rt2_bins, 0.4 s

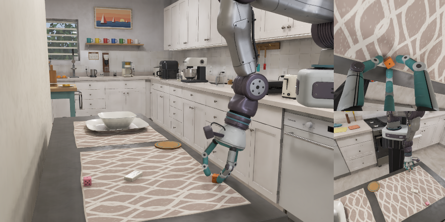R 304 215 19, 26 22 -94, 58 -81 -3, 30, tips 0 -21 123, 19 11 123, -19 11 123. Camera 102 890 291, 44 -88 -16, -89 -45 0

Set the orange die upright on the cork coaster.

0 128 128 128 128 128 128 209 128 128 128 128 128 128 128 129 128
